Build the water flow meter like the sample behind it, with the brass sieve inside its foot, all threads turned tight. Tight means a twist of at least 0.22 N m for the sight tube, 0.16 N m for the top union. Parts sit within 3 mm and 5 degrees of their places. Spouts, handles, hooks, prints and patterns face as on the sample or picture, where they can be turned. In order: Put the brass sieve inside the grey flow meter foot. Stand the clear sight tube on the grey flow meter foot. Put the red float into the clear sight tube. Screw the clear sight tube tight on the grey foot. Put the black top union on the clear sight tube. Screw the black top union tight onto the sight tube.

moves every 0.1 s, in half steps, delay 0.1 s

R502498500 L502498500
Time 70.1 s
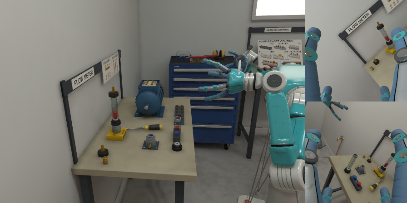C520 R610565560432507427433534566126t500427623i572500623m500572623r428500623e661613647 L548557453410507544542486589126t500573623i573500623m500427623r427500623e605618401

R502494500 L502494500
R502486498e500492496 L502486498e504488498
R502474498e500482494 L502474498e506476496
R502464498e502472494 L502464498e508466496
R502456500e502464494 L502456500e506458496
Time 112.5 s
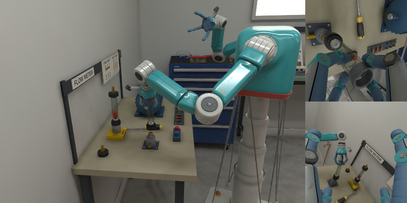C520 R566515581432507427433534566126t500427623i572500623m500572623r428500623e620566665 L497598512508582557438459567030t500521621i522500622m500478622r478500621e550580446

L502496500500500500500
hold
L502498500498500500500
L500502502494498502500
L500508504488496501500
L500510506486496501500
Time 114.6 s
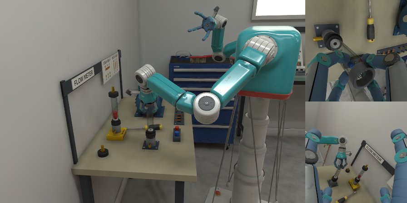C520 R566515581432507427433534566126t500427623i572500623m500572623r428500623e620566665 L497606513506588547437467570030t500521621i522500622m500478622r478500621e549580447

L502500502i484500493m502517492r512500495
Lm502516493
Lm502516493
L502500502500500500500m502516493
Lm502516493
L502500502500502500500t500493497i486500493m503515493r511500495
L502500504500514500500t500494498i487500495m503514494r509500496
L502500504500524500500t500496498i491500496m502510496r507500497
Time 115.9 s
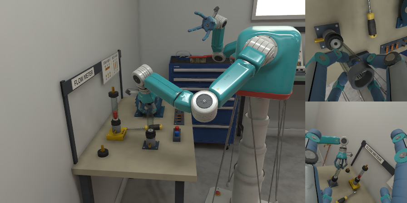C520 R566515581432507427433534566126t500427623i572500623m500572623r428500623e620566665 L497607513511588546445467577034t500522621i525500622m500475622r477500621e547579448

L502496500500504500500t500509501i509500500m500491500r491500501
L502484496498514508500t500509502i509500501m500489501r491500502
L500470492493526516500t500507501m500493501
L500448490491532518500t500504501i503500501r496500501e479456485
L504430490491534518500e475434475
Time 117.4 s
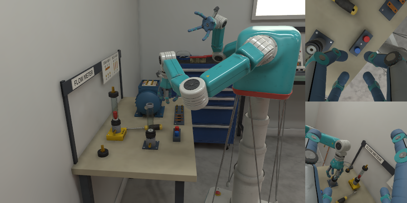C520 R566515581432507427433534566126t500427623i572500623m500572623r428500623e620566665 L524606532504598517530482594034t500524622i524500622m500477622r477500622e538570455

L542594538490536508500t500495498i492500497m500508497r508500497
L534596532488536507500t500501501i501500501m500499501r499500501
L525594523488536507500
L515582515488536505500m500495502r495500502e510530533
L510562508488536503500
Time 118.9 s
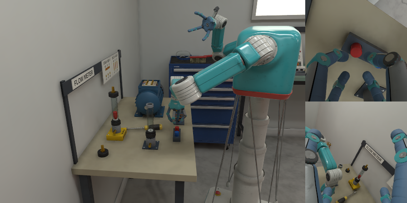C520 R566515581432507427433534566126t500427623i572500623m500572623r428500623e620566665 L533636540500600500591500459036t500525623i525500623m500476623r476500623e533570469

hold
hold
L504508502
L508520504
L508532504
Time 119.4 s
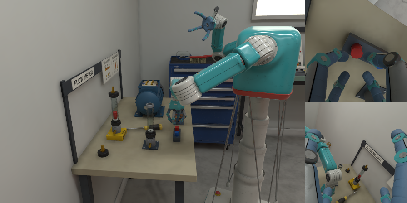C520 R566515581432507427433534566126t500427623i572500623m500572623r428500623e620566665 L534639541500600500591500458036t500525623i525500623m500476623r476500623e534571469

L506538502t500495500i495500500m500504500r504500500
L504534500t500487500i488500500m500512500r512500500
L504524500t500487500i487500500m500512500r512500500
L502512500t500497499i495500499m500506499r506500499
Lt500496497i494500496m500506496r506500496
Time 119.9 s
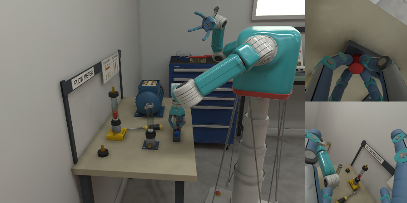C520 R566515581432507427433534566126t500427623i572500623m500572623r428500623e620566665 L534646542500600500591500458019t500515624i516500624m500483624r483500624e535574471

Lt500492495i490500494m500511494r511500494
Lt500491495i488500493m500513493r512500493
Li489500495m500512494r512500494
hold
hold
L500488500
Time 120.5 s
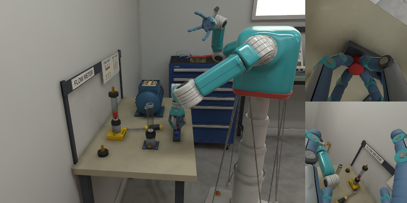C520 R566515581432507427433534566126t500427623i572500623m500572623r428500623e620566665 L534647542500600500591500458018t500515622i515500622m500484623r484500622e536574471

L500474500500498500500
L500456498500484500500
L496442494500470502500
L485430483500462502500
L473424473500460500500
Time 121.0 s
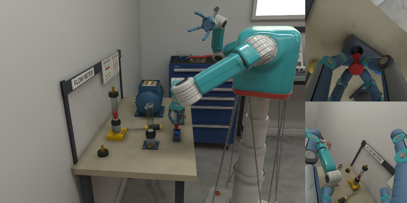C520 R566515581432507427433534566126t500427623i572500623m500572623r428500623e620566665 L533637541500600500596500472018t500515622i515500623m500484623r484500622e534571469

L464418464500460500500
L458414458500462500500e494460458
L456412456502462500500
L456414454502462500500
L454414454500462500500
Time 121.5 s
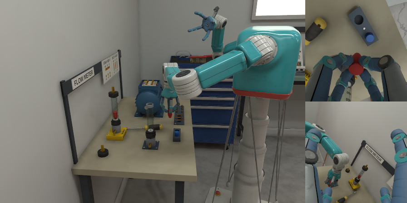C520 R566515581432507427433534566126t500427623i572500623m500572623r428500623e620566665 L522615530500600501600500509018t500515622i515500623m500484623r484500622e532561459

L454414454500460500500
L454418454500462500500
L452420452500462500500
L454428454500462500500
L460440458500460500500
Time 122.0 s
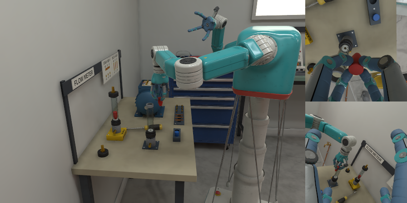C520 R566515581432507427433534566126t500427623i572500623m500572623r428500623e620566665 L509594518500600500590500544018t500515622i515500623m500484623r484500622e532548450

L470462468500460500500
L479480479500456502500
L491492490500434502500
L498498496500410502500
L502498500500396502500
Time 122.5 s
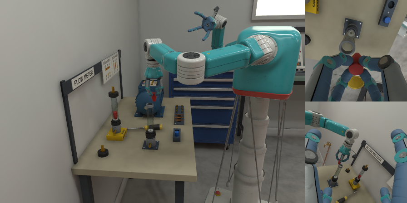C520 R566515581432507427433534566126t500427623i572500623m500572623r428500623e620566665 L502587512500600500558500582018t500515622i515500623m500484623r484500622e533542446

L502498500500392500500
L502498500500394500500
L502498500500400502500
L502496500500436502500
hold
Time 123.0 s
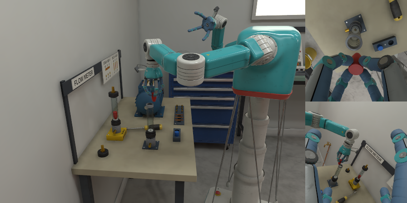C520 R566515581432507427433534566126t500427623i572500623m500572623r428500623e620566665 L502587512500600500469500595018t500515622i515500623m500484623r484500622e533544447

hold
hold
L496500500
L492502504498500500500
L484506505494500502500
L480508507494500502500
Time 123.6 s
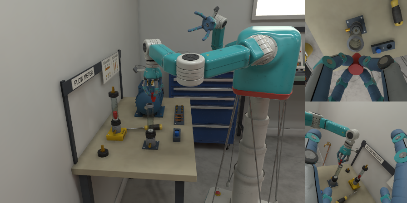C520 R566515581432507427433534566126t500427623i572500623m500572623r428500623e620566665 L501588512500600499465501594018t500515622i515500623m500484623r484500622e532544448

L484510505496500502500i489501495m499512494r511501495e491496518
L490508502e496494508
L496504500i489501495m499512494r511501495e498492502
L502502500500500500500i489501495m499512494r511501495e500500500
L502504500i489501495m499512494r511501495e500502500
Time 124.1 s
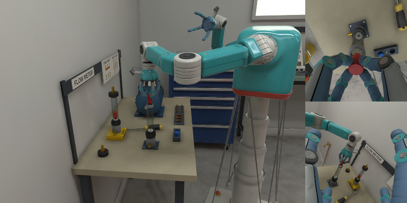C520 R566515581432507427433534566126t500427623i572500623m500572623r428500623e620566665 L497591513499600496465504593018t500515622i515500622m500484623r484500622e531543451

L502508500i489501495m499512494r511501495
L502512498i490501495m499512494r511501495
L502514498i490501495m499512494r511501495
L502516498i489501495m499512494r511501495
L500514500i490501495m499512494r511501495
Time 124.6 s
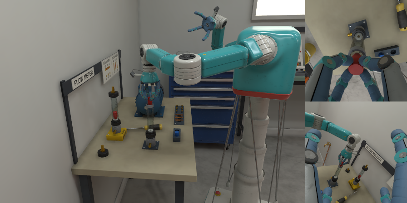C520 R566515581432507427433534566126t500427623i572500623m500572623r428500623e620566665 L497594513499600496465504593018t500515622i515500622m500484623r484500622e531545451

L500512500i490501495m499512494r511501495
L502508500i490501495m499512494r511501495
L502504498i490502495m499512494r511502495
Li490502495m499512494r511502495
Li490502495m499512494r512502495
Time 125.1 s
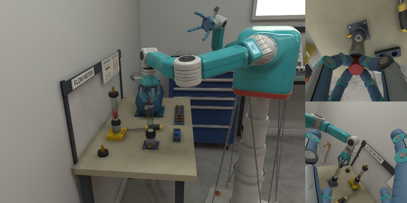C520 R566515581432507427433534566126t500427623i572500623m500572623r428500623e620566665 L497597513499600496465504593018t500515622i515500622m500484623r484500622e531546451

Li490502495m499512494r512502495
Lt500494497i492501496m499509495r509501496
Lt500498499i497500499m500503499r503500499
Lt500501500i501500500m500499500r499500500
Lt500502500i502500500m500498500r498500500
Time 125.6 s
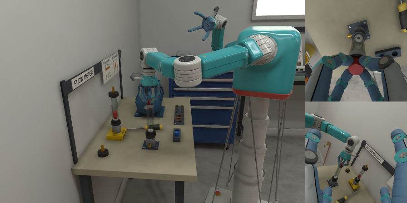C520 R566515581432507427433534566126t500427623i572500623m500572623r428500623e620566665 L497597513499600496465504593019t500516623i516500623m500483623r483500623e531546451

Lt500503500i503500500m500497500r497500500
Lt500504500i504500500m500496500r496500500
L502498500t500512500i512500500m500488500r488500500
Lt500512500i512500500
hold
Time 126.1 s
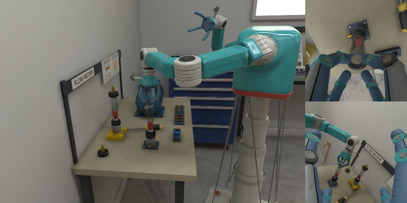C520 R566515581432507427433534566126t500427623i572500623m500572623r428500623e620566665 L497597513499600496465504593032t500522623i521500623m500477623r478500623e531546451

Lr496500500
Lr498500500
L502502498
L502508498502500500500
L502514498504500498500
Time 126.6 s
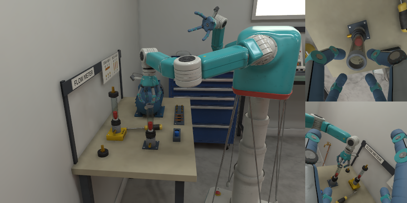C520 R566515581432507427433534566126t500427623i572500623m500572623r428500623e620566665 L497598513499600496465504593048t500531623i530500623m500469623r469500623e531546451

L502516498506500498500
L502514498
L502510498504500500500
hold
hold
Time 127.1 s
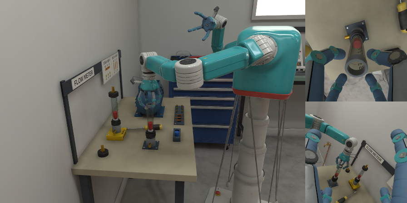C520 R566515581432507427433534566126t500427623i572500623m500572623r428500623e620566665 L497602513500600499465501594048t500531623i531500623m500469623r469500623e532548449

hold
L500498500t500492500i492500500m500508500r508500500
L500500500t500489500i489500500m500511500r512500500
Lt500489500i489500500m500511500r511500500
Lt500493497i490500496m500511496r511500496
Lt500484491i477500487m500523487r524500486
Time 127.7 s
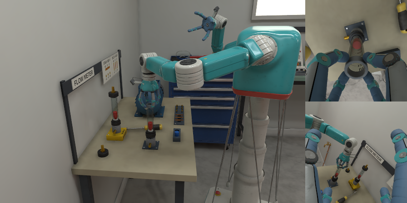C520 R566515581432507427433534566126t500427623i572500623m500572623r428500623e620566665 L497603513500600500465500594032t500522624i523500623m500478623r477500624e532549449

Lt500474483i465500474m500535474r536500473
Lt500473482i463500472m500536473r537500472
Lr536500472
hold
hold
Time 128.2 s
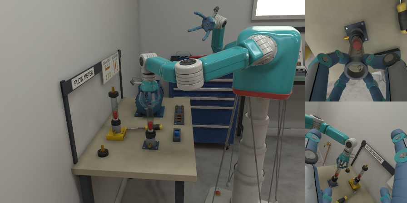C520 R566515581432507427433534566126t500427623i572500623m500572623r428500623e620566665 L497603513500600500464500593028t500521621i521500621m500480621r480500622e533549449

L502494498500540500500
L502494498500580500500
L502494498500602500500
L502494498500608500500
L502494498500614498500
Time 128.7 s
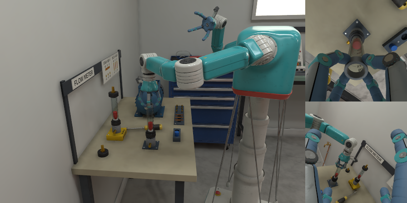C520 R566515581432507427433534566126t500427623i572500623m500572623r428500623e620566665 L497603513500600500522500598028t500521621i521500621m500480622r480500622e532548449

L502494498500614498500
L502494498500612500500
L502494498500612500500
L502494498498612500500
L500494498498614498500
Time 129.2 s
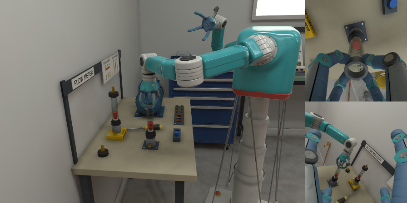C520 R566515582432507427433534566126t500427623i572500623m500572623r428500623e620566665 L497603513500600500598500520028t500521621i521500621m500480622r480500622e532545449

L500494498500614498500
L500494498500612500500
L500494498500606500500
L500494498498594500500t500480488i471500481m500529481r529500481
L500494498498560500500t500493497i489500496m500511496r511500496
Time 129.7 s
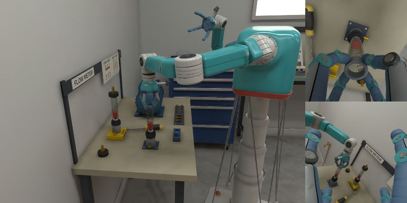C520 R566515581432507427433534566126t500427623i572500623m500572623r428500623e620566665 L497603513500600500576500436028t500521621i521500621m500480621r480500622e532544449

L500494498500526500500t500501500i501500500m500499500r499500500
Lt500502500i502500500m500498500r498500500
Lt500502500i502500500m500497500r497500500
Lt500502500i501500500
Lr498500500
L502498500500494500500t500500499i500500499
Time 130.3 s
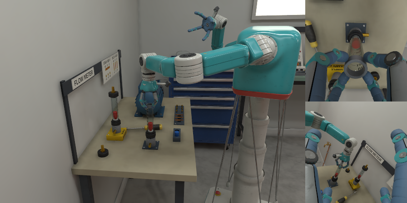C520 R566515581432507427433534566126t500427623i572500623m500572623r428500623e620566665 L497603513500600500563500422036t500525622i525500622m500476622r476500622e532543449

L504498500500464500500i500500499
L504498500500430500500
L502498500500406500500t500501501i501500500m500498500r498500500
L502498498500394502500t500502501i502500501m500497500r497500500
L502498498500388502500t500503501i503500501
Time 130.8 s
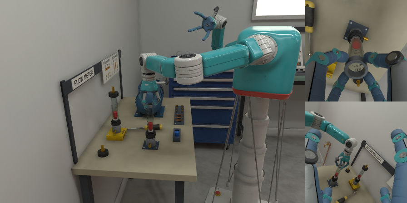C520 R566515581432507427433534566126t500427623i572500623m500572623r428500623e620566665 L497603513500600500590500457036t500525621i525500622m500475622r475500622e532544449

L502498500500386502500i503500501m500497501r498500501
L502496500502386502500t500502501
L502498500502388502500
L502498500500388500500
L502498500500388500500
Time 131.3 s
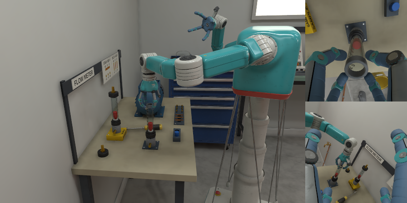C520 R566515581432507427433534566126t500427623i572500623m500572623r428500623e620566665 L497603513500600500583500556043t500528623i528500623m500472623r472500623e532545449

L502496498500386502500
L502496498500386502500
L500496500502388502500
L500498500502388502500
L502498498500386502500e502516502
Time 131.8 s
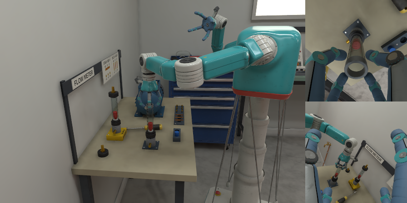C520 R566515581432507427433534566126t500427623i572500623m500572623r428500623e620566665 L497603513500600500494500600043t500528623i528500623m500472623r472500623e532547449

L502498498500386500500
L502498500500386500500
L502498500500388502500
L502498500500388502500
L502496500500388502500
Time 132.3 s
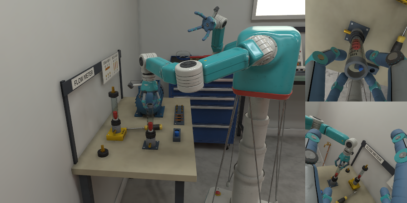C520 R566515581432507427433534566126t500427623i572500623m500572623r428500623e619566665 L497603513500600500410500544043t500528623i528500623m500472623r472500623e533551450

L502496498500388502500
L502498498500386502500
L502498500500386500500
L502498500500386500500
L500498500500386502500e504520506
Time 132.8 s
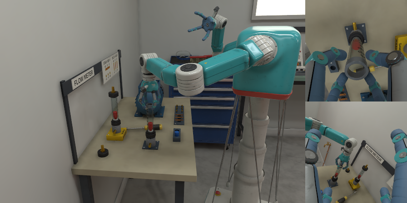C520 R566515581432507427433534566126t500427623i572500623m500572623r428500623e620566665 L497603513500600500416500445043t500528623i528500623m500472623r472500623e533553450

L502498498500388502500t500496500i497500501m500504500r505500500
L502498498500398502500t500490500i490500501m500510500
L502496500500414502500t500495500i490500500m500505500r506500500
L502498500500448500500t500495500i494500500m500505500r506500500
L500498500500486500500t500500499m500500499r503500500
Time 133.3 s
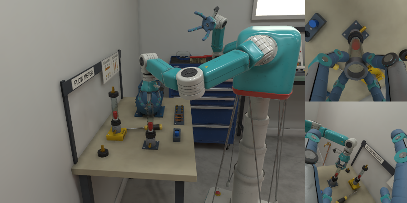C520 R566515581432507427433534566126t500427623i572500623m500572623r428500623e620566665 L497603513500600500502500400032t500522623i522500624m500477624r476500624e534558451

L500498500500526500500t500488495i483500492m500517493r516500493
L502498500500560500500t500479489i469500481m500530483r529500483
L502496500500588500500
L500496500500604498500t500482491i473500484m500526486r525500486
L500496500500610498500i474500485m500525486
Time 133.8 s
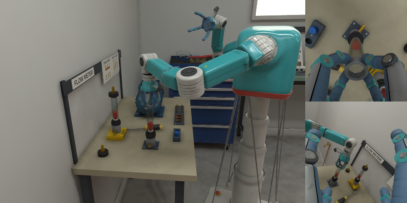C520 R566515581432507427433534566126t500427623i572500623m500572623r428500623e620566665 L497603513500600500457500410028t500520623i520500623m500479623r479500623e534555451

L502496500500612498500t500483491m500525487r524500487
L502496500500612500500m500524487
L502496500500612500500
L502496500500612498500
L502496500500612498500
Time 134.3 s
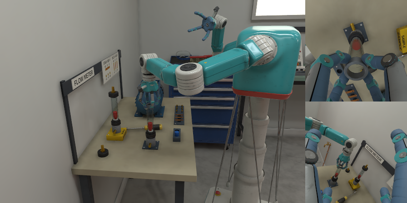C520 R566515581432507427433534566126t500427623i572500623m500572623r428500623e620566665 L497603513500600500400500491028t500520623i520500623m500479623r479500623e533552450

L502496500500614498500
L502496500500614498500
L502496498500612498500
L502496498500612500500
L502496498500614500500
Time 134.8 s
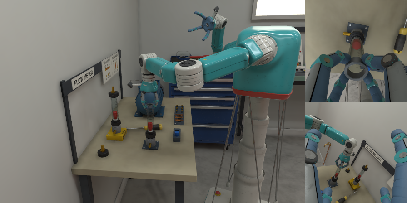C520 R566515581432507427433534566126t500427623i572500623m500572623r428500623e620566665 L497604513500600500442500582028t500520623i520500623m500479623r479500623e533549449

L502496498498612498500
L502496498498614498500t500482491i473500484m501526486r525500486
L502496498500614500500t500480489i470500481m501529483r528500483
L502496498500612500500t500481490i471500482m501527484r527500484
L502496498498612498500t500483492i474500486m501524487r524500487
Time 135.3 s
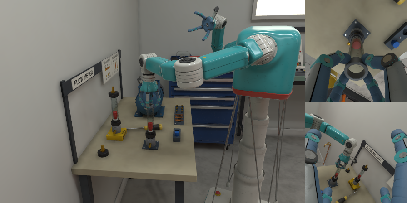C520 R566515582432507427433534566126t500427623i572500623m500572623r428500623e620566665 L497604513500600500532500595028t500520623i520500623m500479623r479500623e532547449

L500496498498614498500t500482491i473500484m501526486r525500486
L500496498500614500500t500480489i470500481m501529483r528500483
L500496496500614500500t500482491i473500484m501526486r525500486
L500496498500612500500t500480489i470500481m501528483r528500483
L500496498498612500500t500478487i468500478m501531480r530500480
